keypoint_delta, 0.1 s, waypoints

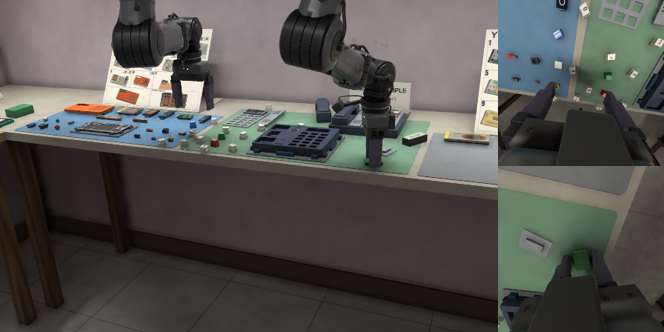R 280 484 1203, 0 100 1, -7 1 -100, 42. L -181 392 1469, 0 100 0, 91 0 -42, 94. Base. Camera 494, -2 38 93, 100 6 0

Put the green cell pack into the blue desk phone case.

R499500500500500483502499517 L501500500 B500500500
